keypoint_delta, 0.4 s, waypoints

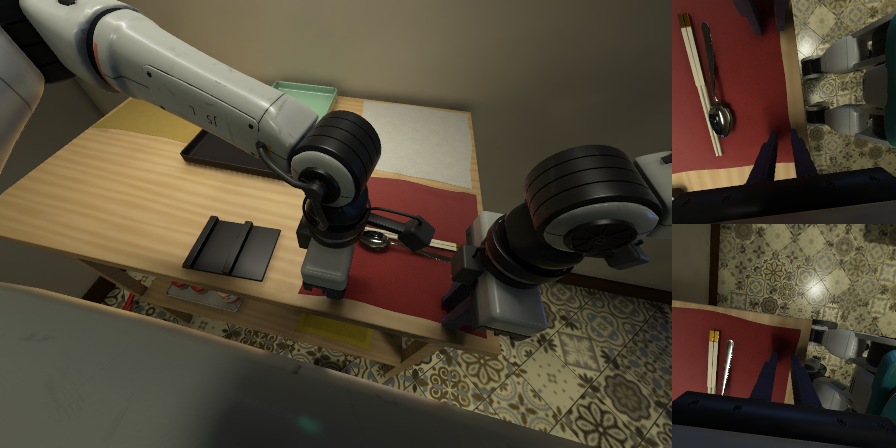R 178 401 123, 0 100 0, -23 0 -97, 24. L 1 402 168, 0 100 0, -23 0 -97, 23. Base. Head 14 54. Camera 422, 0 81 58, 100 0 0

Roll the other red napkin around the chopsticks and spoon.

R502506500 L500506504500500500500500500 B500500501
